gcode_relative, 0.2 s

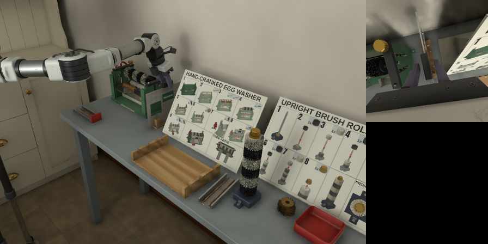R 928 34 968, 32 11 -94, 44 -90 4, 36. Base. Camera 572 -1267 1529, 27 83 -49, 95 -32 0

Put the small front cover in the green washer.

G91 G1 X0.1 Y0.1 Z-0.4 A0.0 B0.0 C0.0 S0.4
